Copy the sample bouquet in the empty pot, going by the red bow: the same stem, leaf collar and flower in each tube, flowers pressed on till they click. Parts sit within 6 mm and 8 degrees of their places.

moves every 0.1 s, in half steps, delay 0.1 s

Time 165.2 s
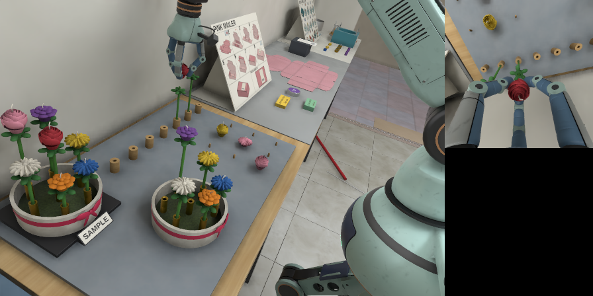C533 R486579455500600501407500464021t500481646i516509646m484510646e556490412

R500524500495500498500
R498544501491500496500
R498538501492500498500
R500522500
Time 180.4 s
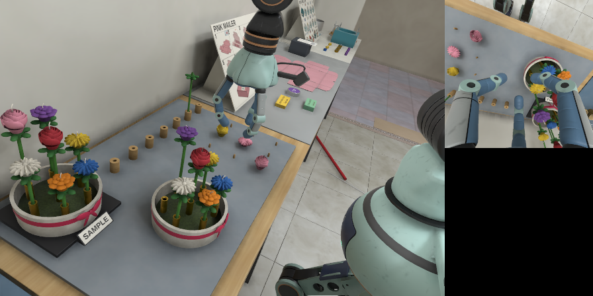C533 R528577393501600497440498420047t500468647i527516647m473516647e593459383

R555546570504502500500
R554548567
R553554565503502501500
R548560561504502500500
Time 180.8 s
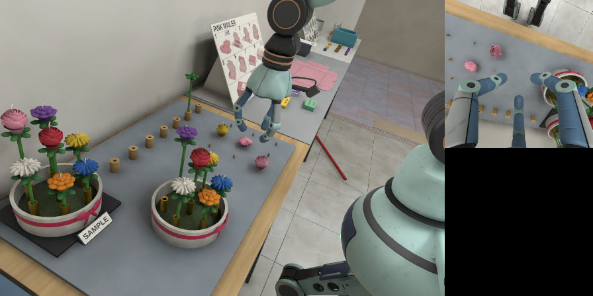C533 R540588409500600498439499420047t500468647i527516647m473516647e591460387

R542562554504502500500
R531562542
R521556527502502499500
R512544514
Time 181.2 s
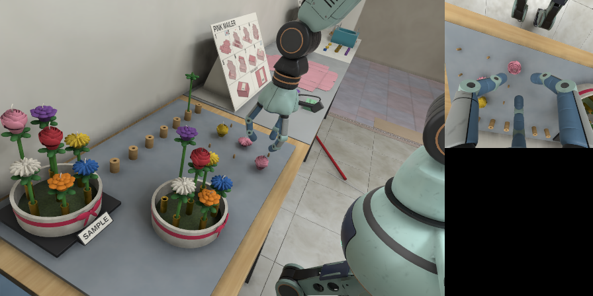C533 R548602419500600500438500421047t500468647i527516647m473516647e583465395

R505530504
R503516501
hold
hold
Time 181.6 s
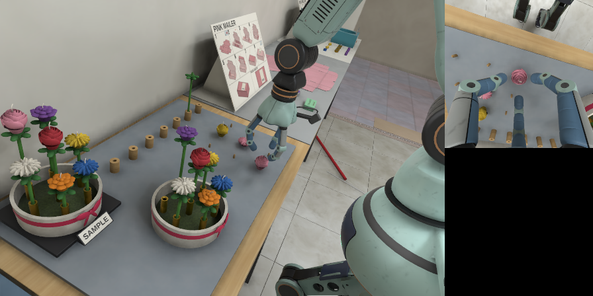C533 R549607421500600500438500422047t500468647i527516647m473516647e580467398

hold
R497516499
R497534499
R499542498
